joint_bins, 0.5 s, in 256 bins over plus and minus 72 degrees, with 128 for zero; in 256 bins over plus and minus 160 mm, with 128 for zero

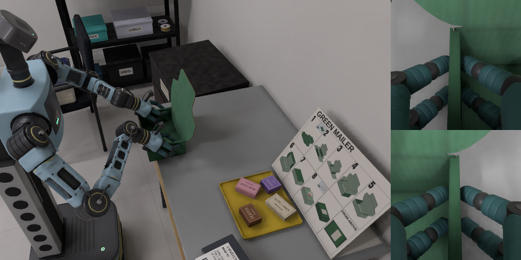R joints 34 32 -58 118 1 -80 149, 538 -94 826, 79 2 -61, 6 -100 4, 7, tips 19 -13 128, 19 10 128, -19 10 128, -19 -14 128. L joints 31 37 -55 122 -2 -84 153, 526 138 826, 80 8 -60, 6 -100 -5, 3, tips 18 9 130, 19 -10 129, -19 -8 130, -19 11 128. Torso joints 606. Base. Camera 406 -1099 1815, 16 73 -66, 97 -23 -2

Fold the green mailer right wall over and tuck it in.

129 126 124 123 124 125 124 20 128 128 128 128 129 128 128 129 128 128 128 129 128 128 128 127 128 128 128 0 128 128 128 128 128 128 128 128 128 128 128 128 128 128 128 128
